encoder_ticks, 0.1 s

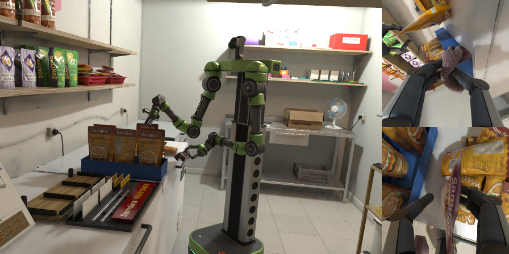R joints 19 13 123 43 -106 104, 560 -312 1084, 40 -13 -91, -32 -95 0, 44, tips 0 -31 145, 12 30 146, -12 29 146. L joints -79 -13 109 -49 -91 42, 351 -101 952, 94 -31 -14, 4 52 -85, 1, tips 0 13 145, 12 -6 147, -12 -5 146. Torso joints 681. Base. Camera 1457 1576 1477, -55 -82 -17, -83 55 6
2268,2199,3445,2532,840,3226,44,0,-31,145,12,30,146,-12,29,146,1148,1897,3284,1490,1015,2528,1,0,13,145,12,-6,147,-12,-5,146,681,0,0,2048

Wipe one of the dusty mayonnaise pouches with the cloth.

2268,2199,3445,2532,839,3226,45,0,-32,146,12,31,147,-12,30,146,1148,1897,3284,1490,1014,2527,0,0,-10,134,12,13,137,-12,13,138,681,0,0,2048
